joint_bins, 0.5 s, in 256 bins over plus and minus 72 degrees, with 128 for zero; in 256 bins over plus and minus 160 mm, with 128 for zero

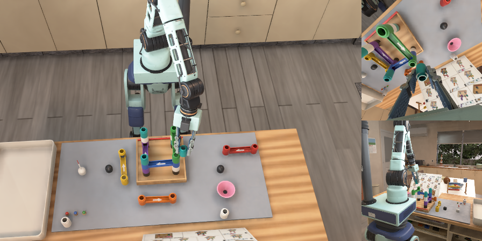R joints -16 15 1 116 -22 34 52, 516 94 249, 33 -10 -94, 31 95 0, 31. Torso joints 403. Base. Camera 1231 16 1541, -55 5 -83, 7 100 1

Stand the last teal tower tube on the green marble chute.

132 126 126 134 128 122 124 1 128 128 128 128
